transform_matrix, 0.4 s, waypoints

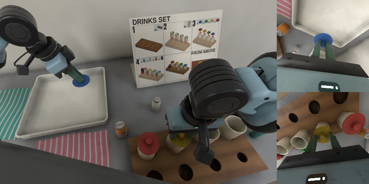R 349 -77 120, -1 0 -100, -27 96 0, 41. L 476 299 150, 21 -24 -95, 77 64 1, 17. Base. Head 12 52. Camera 193 16 488, 60 13 -79, 21 -98 0
right matrix: -0.963 -0.269 -0.005 0.349 -0.269 0.963 -0.003 -0.077 0.006 -0.002 -1.000 0.120; gripper: 0.041
left matrix: -0.604 0.769 0.211 0.476 0.731 0.639 -0.237 0.299 -0.317 0.011 -0.948 0.150; gripper: 0.017
base: 0.000 0.000 0.000
head: 0.210 0.906

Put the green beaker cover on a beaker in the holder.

right matrix: -0.963 -0.269 -0.005 0.353 -0.269 0.963 -0.004 -0.080 0.006 -0.002 -1.000 0.137
left matrix: -0.601 0.771 0.209 0.476 0.734 0.636 -0.239 0.299 -0.317 0.010 -0.948 0.150; gripper: 0.014
head: 0.227 0.903
